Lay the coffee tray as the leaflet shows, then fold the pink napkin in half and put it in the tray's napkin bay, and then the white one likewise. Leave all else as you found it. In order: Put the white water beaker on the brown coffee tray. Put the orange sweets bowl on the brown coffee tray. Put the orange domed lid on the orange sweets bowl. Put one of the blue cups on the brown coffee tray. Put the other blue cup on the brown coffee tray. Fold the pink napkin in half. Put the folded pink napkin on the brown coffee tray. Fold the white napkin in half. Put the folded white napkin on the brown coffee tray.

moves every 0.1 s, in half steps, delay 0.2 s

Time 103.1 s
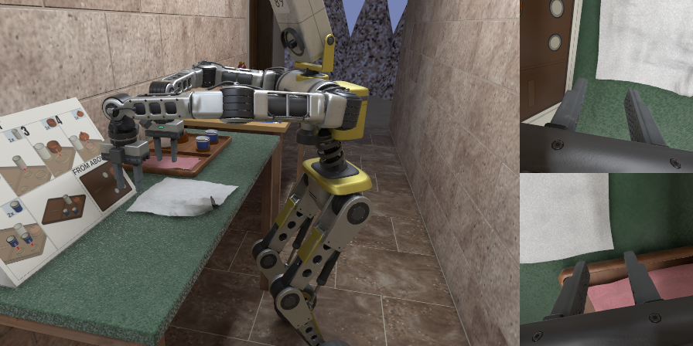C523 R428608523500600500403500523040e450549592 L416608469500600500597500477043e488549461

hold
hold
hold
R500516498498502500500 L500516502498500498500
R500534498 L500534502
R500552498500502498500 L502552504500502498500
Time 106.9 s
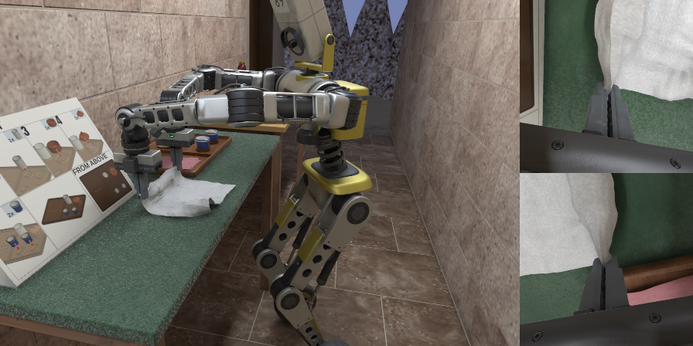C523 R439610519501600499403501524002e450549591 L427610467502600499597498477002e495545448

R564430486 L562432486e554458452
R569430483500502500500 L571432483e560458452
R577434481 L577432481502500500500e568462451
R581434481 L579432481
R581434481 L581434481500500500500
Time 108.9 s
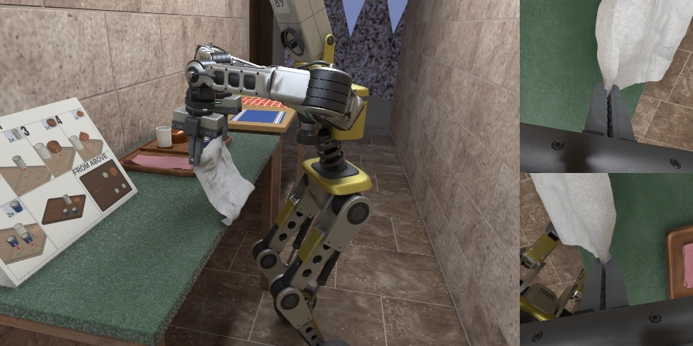C523 R470589511501600500403501525002e454535582 L458589459481598504595519477002e531535422

R436566514 L434564514507500524500
R435566516 L434564514505500524500
R437566516 L434564514505500522500e468526509
R438564514 L436562514505500522500
R440560512 L438558514505500522500
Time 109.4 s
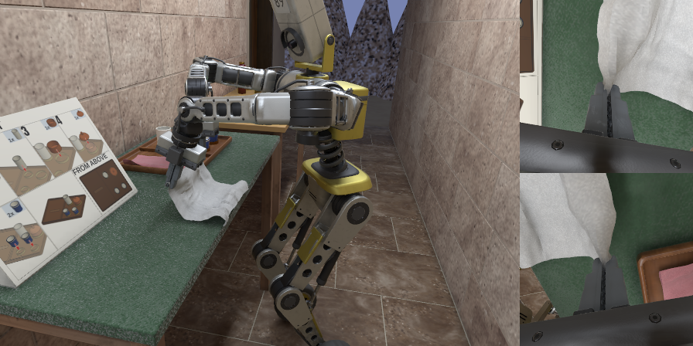C523 R453607516501600500403501525002e451546588 L441606463462592509589539478002e523543423

R446550512 L448550512505500520500
R456540512 L456538510505500516500
R462530509 L460526507502500510500
R462522507 L460520509
R464516507 L464516507
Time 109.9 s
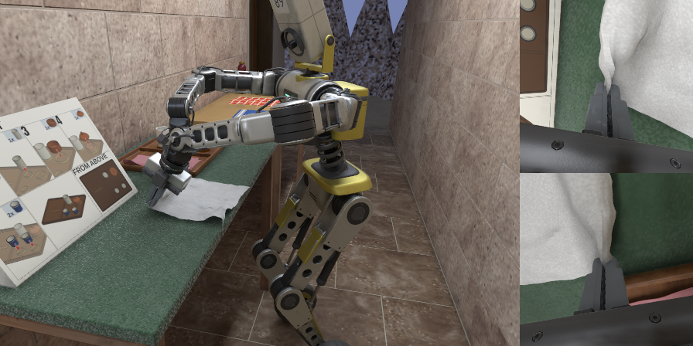C523 R440620519501600500403501525002e450554589 L427618467449585513582553480002e516551426

R470512507 L470514507
R482506505500500502500 L482506503
hold
hold
hold
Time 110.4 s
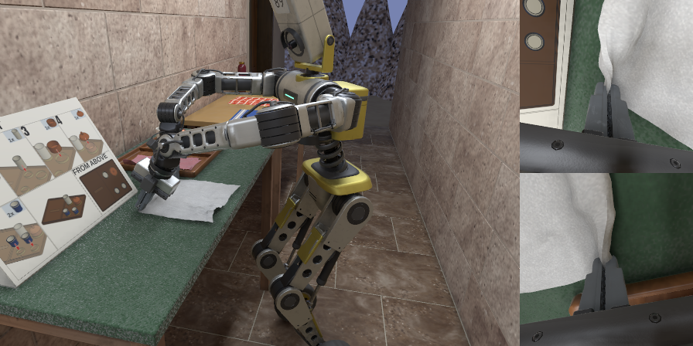C523 R433623520500600500403500525002e450555590 L421621468448585512582553479002e511553430

hold
R500500500500500500512 L500500500500500500512
hold
hold
hold
R496500500 L494500502
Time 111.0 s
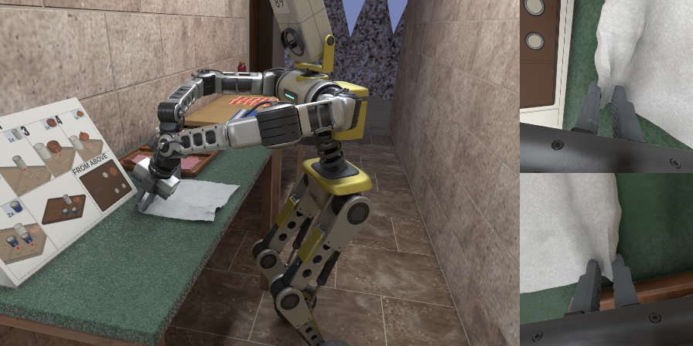C523 R433623520500600500403500525014e450555590 L421621468448585512582553479014e511553430

R484500503 L484500505
R474500507 L474500507e481496517
R468498507 L468498507
R472492507 L472492505
R486482503 L486482503
R496480500500500500500 L496478500
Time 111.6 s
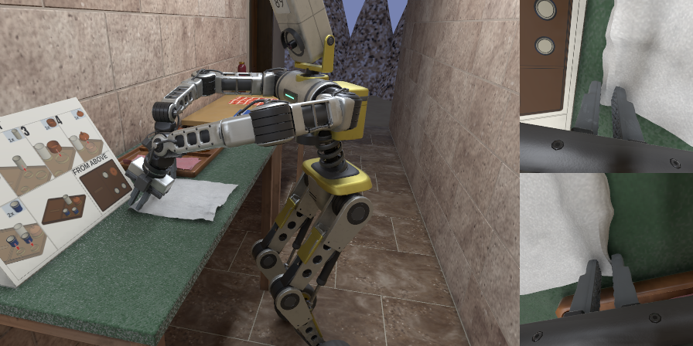C523 R428622521500600500403500525014e450556589 L416621469448585512582553479014e507553433

R500488500 L500486500
R500496500
hold
hold
R500478500 L500480500
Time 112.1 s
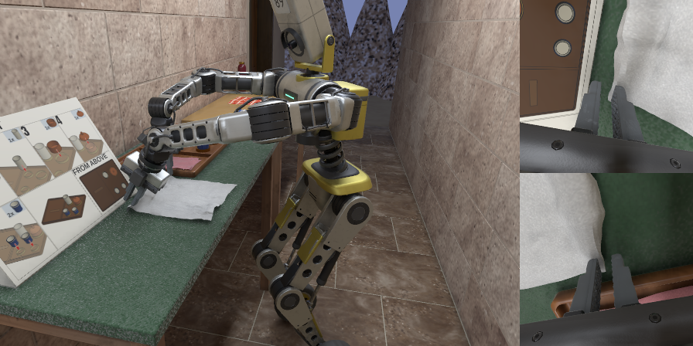C523 R427619522500600500403500525014e450554590 L414618470448585512582553479014e506552434

R508458498500500500517 L506462498498500496515
R544454492e502466506 L538458491495498480500
R584462485500498500520 L573466481490498458522
R605472478 L601478474488498444500
R607484478500500500507 L611488472486500438508e502466506
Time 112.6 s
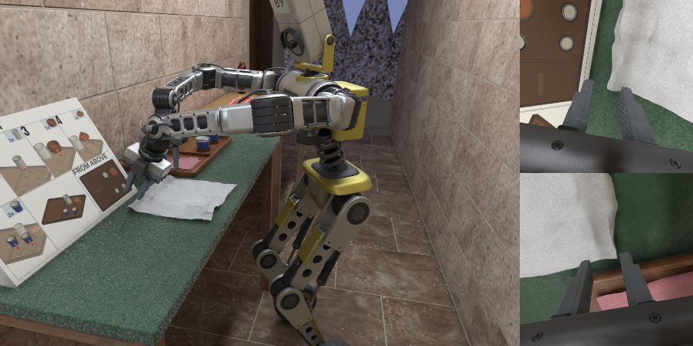C523 R436610520500600500403500524049e450548591 L422610467462592509589539479048e508546433

R585492483 L591496477488500448500
R558494490500498500500 L561496484493500462500
R528498495 L532500491495500480500
R508500498
L502500500
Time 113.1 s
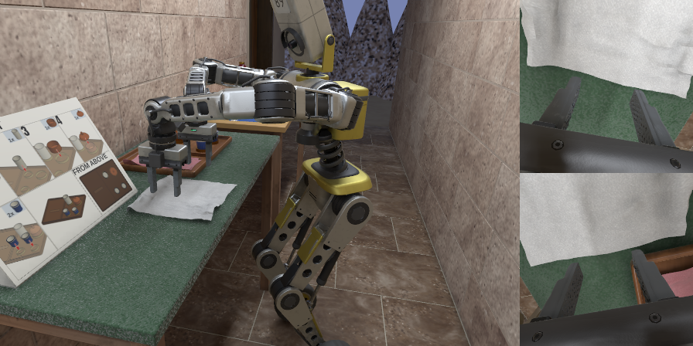C523 R455608516499600500403499523056e451545588 L442608462499600500597501477056e508541434

hold
R500502500 L500502500
R500516500500502498500 L498516502
R498534500 L496534502500502498500
R496550500502504500500 L494550502502504498500
R494558502502506500500 L494558502
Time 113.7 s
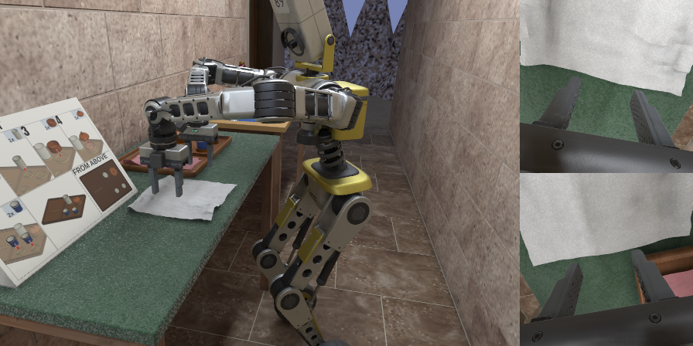C523 R455609516500600499403500524056e451546588 L442609462499600500597500477056e508542434

R496550502 L496550502500504500500e488520506
R498538502 L498538502e490512506
R500530500 L498528502e494508504
R502524500500500500489 L500526498500500500489
R500514500 L500516498
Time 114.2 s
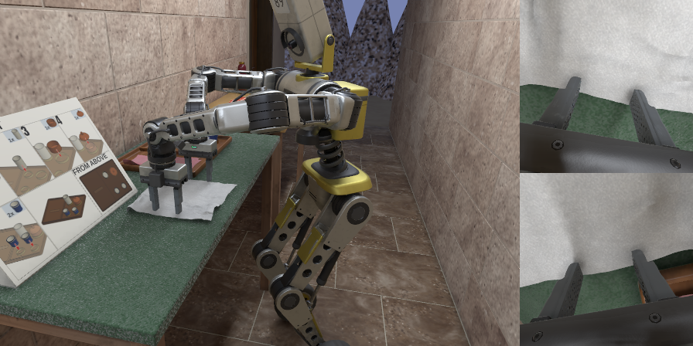C523 R454623516501600500404500527056e450553587 L441622463501600500596499474056e504548436

R500512500500498498490 L500510498500498500490
R500512500500498498490 L500510498500498500490
R500512500500498500490 L500510500500498500490
R502512500502498500490 L500510500500498498490
R500512502502498498490 L500512500500498498490
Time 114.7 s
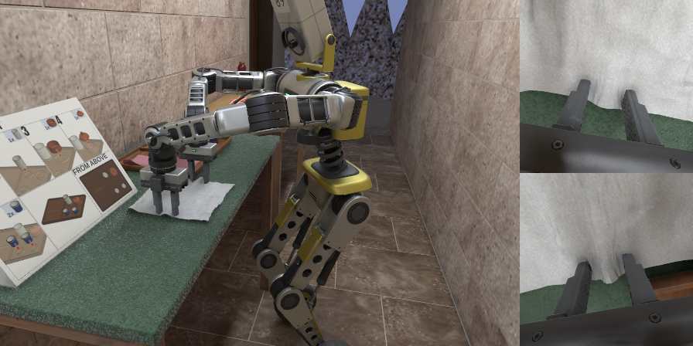C523 R454624516500600500403500526036e450554587 L441624463500600500597500474036e504548436

R500512502500498498490 L500512498502498500490
R498512502500498500491 L502512498502498500490
R498512502502498500492 L500512498500498498492
R500512502502500498495 L500510498500500498492
R500506502 L500506498
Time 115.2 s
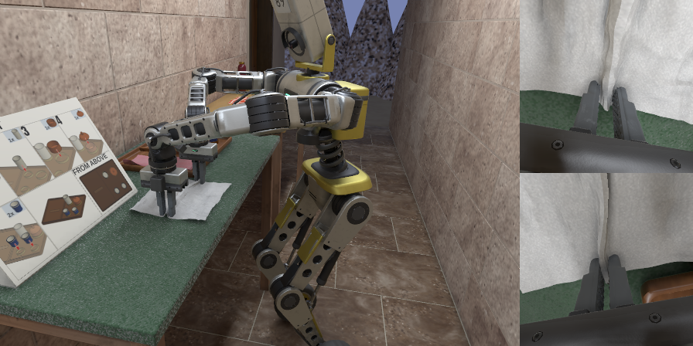C523 R454624516500600500403500524007e450554586 L441624463500600500597500476009e504549436

R500502502500502498500 L500500498500502500495
R500500502
hold
hold
L500500500
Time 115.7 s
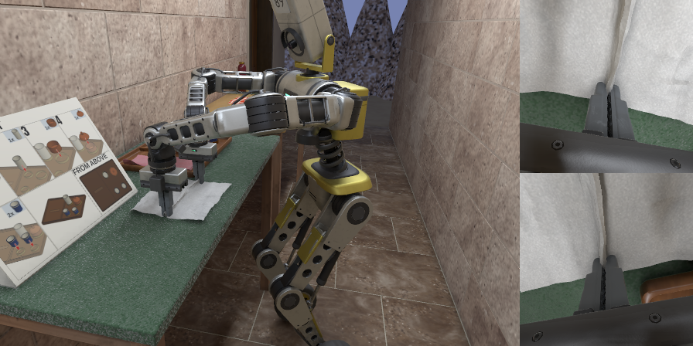C523 R454624516501600500403501525002e450554587 L441624463500600500597500475002e504549436

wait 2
R502484500 L500484500
R502464500 L500464500
R500440500 L500438500
R500424500 L500422500
R500412500 L500412500e510458502
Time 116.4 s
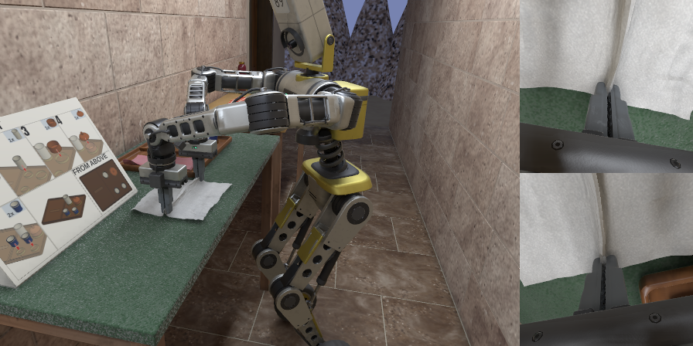C523 R454620516501600500403501525002e450552587 L441620463500600500597500475002e505547436

R500408500 L502408500e508456506
R500406500 L500406502e506460508
R496412506 L500412508500498498500e502464512
R483430525502490500500 L503430522500490496500e495468518
R466454547502478500500 L507454540498478492500e487472526
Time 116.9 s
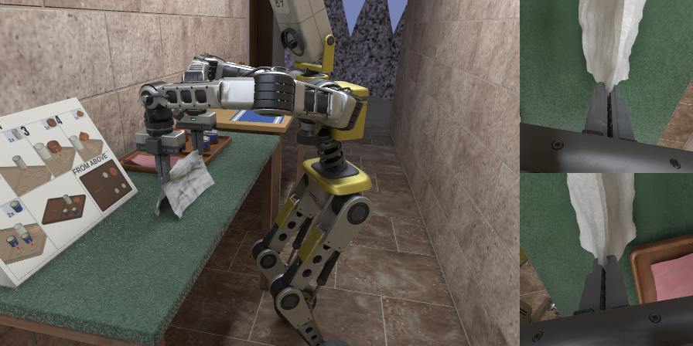C523 R454594516501600500403501525002e452538589 L441594463500600500597500476002e507535437

R450478566500468500500 L510478558498468488500e479480533
R441494576500460500500 L513492572499460486500e473486537
R435500580500458500500 L515498582501458484500
R433500578500458500500 L515498586501458484500
R435500576500456502500 L515500588501458486500
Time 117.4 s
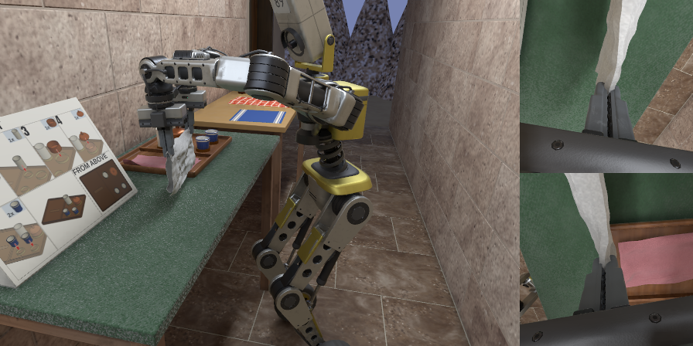C523 R443586532501600500400501499002e453539605 L443585477510600501600490502002e502530446

R437500572502456502500 L515500592503456486500e475494541
R437500570502458500500 L513500596505456486500e478494543
R436500566500458500500 L512498598507458486500e476498545
R438500564500456500500 L510500600507458486500e478502543
R442500560500456502500 L510500604508456488500e479504541
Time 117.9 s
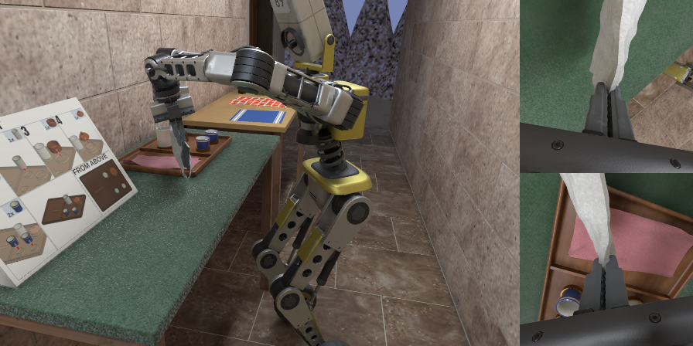C523 R425585552501600501408501461002e455542617 L448585502521597509589477539002e495529457

R442500558500456502500 L508498606510456490500e480504543
R444500556502456500500 L504498608512458490500e484504543
R446500552502456500500 L502498610512458490500e484504545
R450500550500456500500 L500500614512456490500
R452500550500458500500 L498498616514456491500e482518543
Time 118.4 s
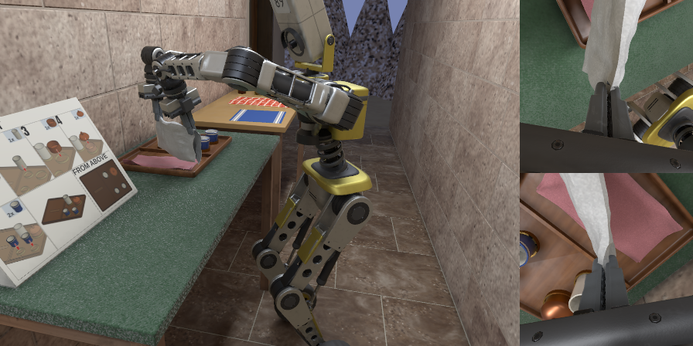C523 R410585568500600501431501428002e456544621 L450585530525593527564463567002e490530470

R454500548500458502500 L496498616514458493500
R458500544500458502500 L492498614514458495500
R463500539500460500500 L490500610514460495500e488522546
R473506527500468500500 L491506582512468496500
R483516515500478502500 L492516550508480498500
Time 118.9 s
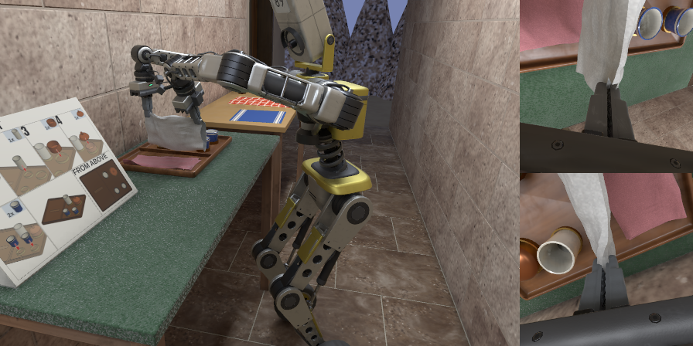C523 R397585581500600500463500407002e456545621 L449584562517587546531451581002e486534483

R490528500 L495528516504490500500
R494540490 L494540494500496502500
R493546476496500500500 L493546476492500502500
R493544468492498502500 L493546466484500503500
R491544460488500502500 L491546460478500505500
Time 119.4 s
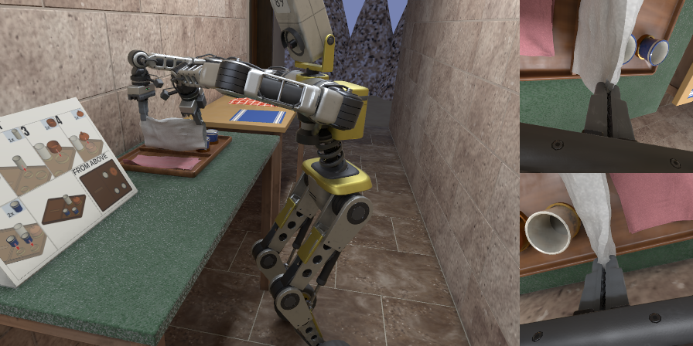C523 R394592582499600500476500403002e455548620 L447591570512585551520448583002e484539484

R490544454486500503500 L490548454474500507500
R488544452484500505500 L490550452470500507500e502488512
R488544454484500505500 L488550452470500507500e503488518
R490544454484500505500 L488548454472500505500
R490544452486500505500 L490548454472500505500
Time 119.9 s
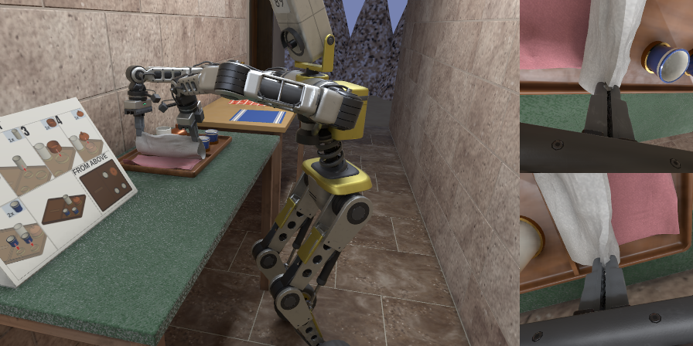C523 R391604571496599488476488404002e453555617 L445604558507595531522468592002e484537486

R490538456486500505500 L490542456472500507500
R491532462486500503500 L491536460476500507500
R491524464490500502500 L491526462482500505500
R491518464494498502500 L493520464486500503500
R493514466494500502500 L493516466490500502500e498510488
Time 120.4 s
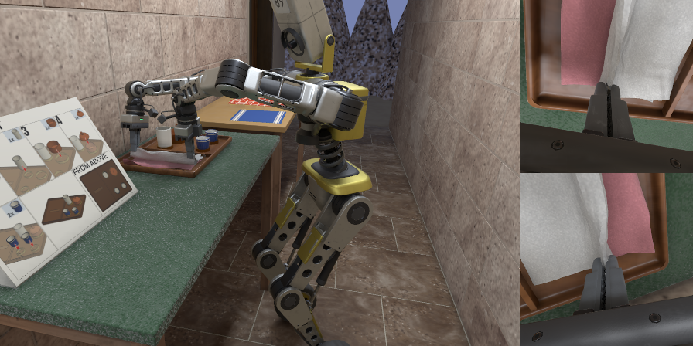C523 R388615560494597476477475406002e452561612 L442616547502600508523492597002e484538489

R493510472 L493512472490500502500e498512488
R495504482496500500500 L497506482e498506494
hold
L500500500
hold
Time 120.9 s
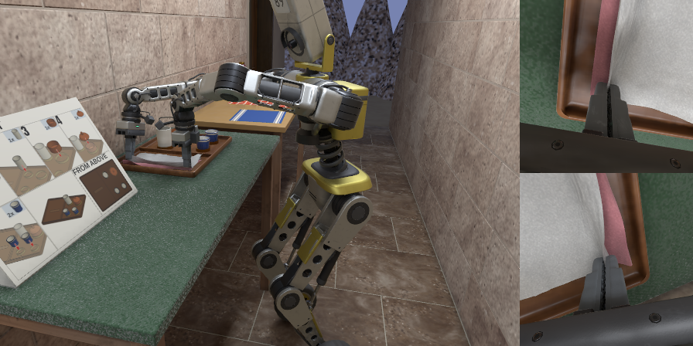C523 R386617553493596472477471407002e451563607 L440619540500600500524500597002e484540487

hold
R500500500502500500512 L500500500500500500512
hold
R500500500500500500500
hold
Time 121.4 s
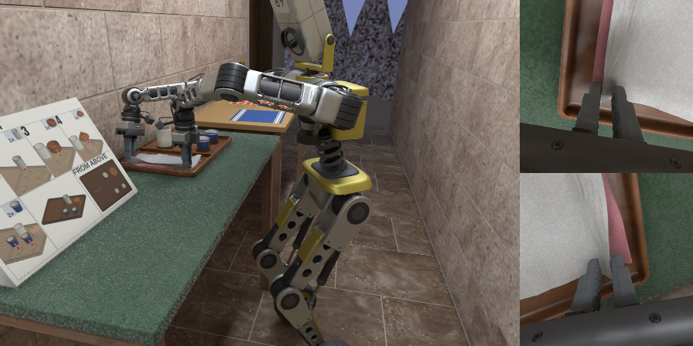C523 R387617553493596472477471407014e451562607 L440619540500600500524500597014e484540488

R500502498 L500500498
R497500482 L495500484
R493498472 L493496472
R493484476 L495486476
R498472488 L498472488
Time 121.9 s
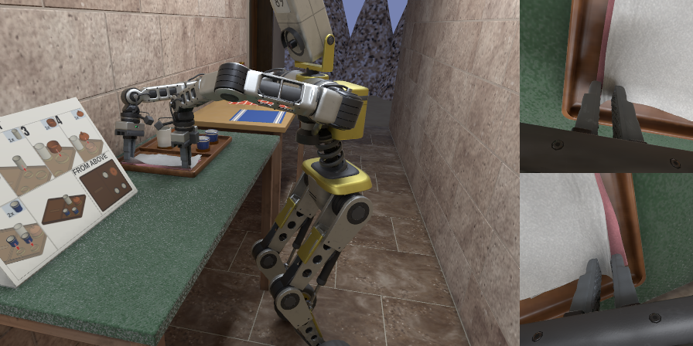C523 R386617550493596472477471407014e450562604 L439619537500600500524500597014e484540485

R500460496 L500460496
R504452498500500500532 L504452498500500500533
R518432499 L518430501e516452491
R534412501500500500540 L534410503500500500540e524436489
R546406500500500500540 L546402506500500500540e529436483
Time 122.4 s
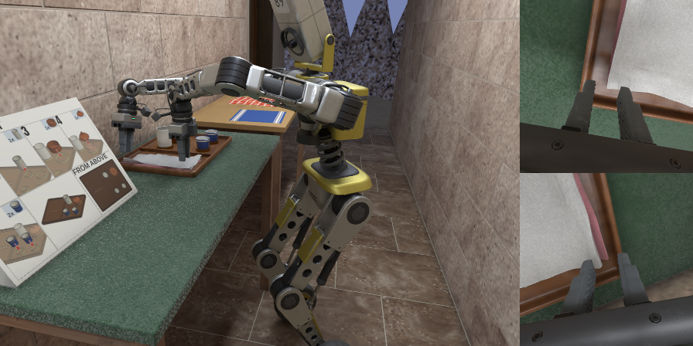C523 R387606548493596472477471407046e450557604 L440607535500600500524500597047e486532482

R548414498500500500540e509456536 L550412506500500498540e529444483
R538436497500500500524 L538434503500498498523
R526460499 L526456503
R512482500 L512480502
hold
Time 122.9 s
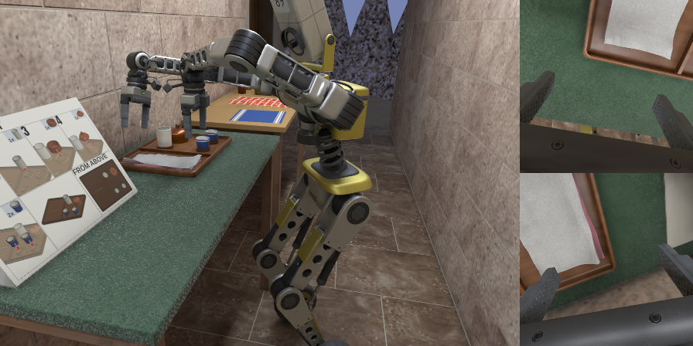C523 R397586547492596472477471407110e452547612 L451586536500600500523500597110e493519478

hold
hold
hold
hold
hold
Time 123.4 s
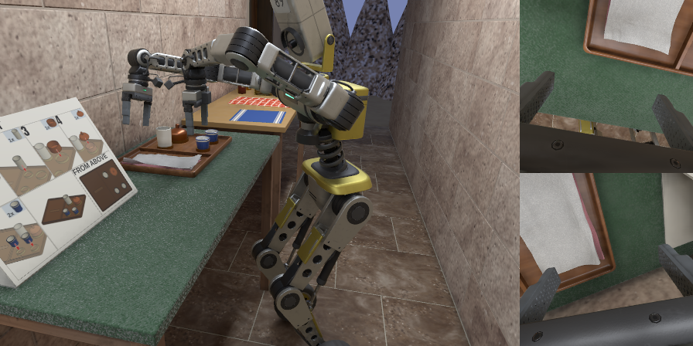C523 R398585548492596472477471407110e452547612 L452585536500600500523500597110e493519478

hold
hold
hold
hold
hold
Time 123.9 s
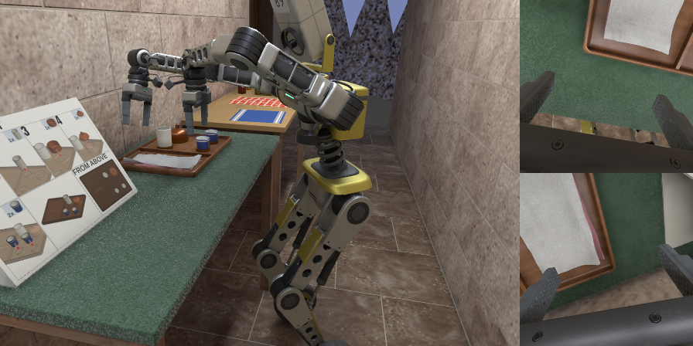C523 R398585548492596472477471407110e452547612 L452585536500600500523500597110e493519478

done
